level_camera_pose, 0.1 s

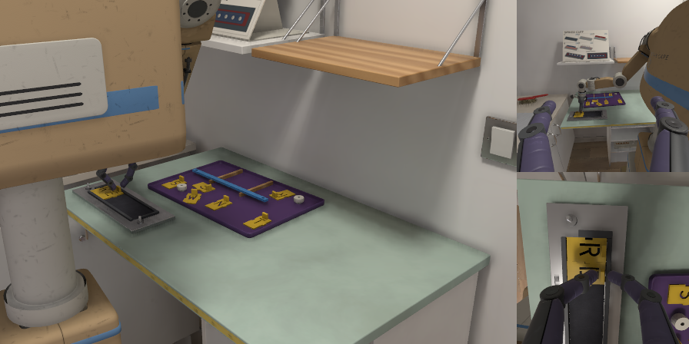R -362 578 1380, -9 99 12, 76 -1 65, 12, tips 0 -15 146, 0 14 147. L -670 169 897, 78 7 62, 62 -2 -78, 126, tips 0 75 146, 0 -74 147. Base. Camera 614, 0 37 93, 100 1 0
R410644595491599512576499565012t500500500i500500500 L332542474578507562562498422126t500500500i500500500 B500500500

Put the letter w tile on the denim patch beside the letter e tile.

R409642595491599512576499565013t500501500i500499500 L332542474578507562562499422126
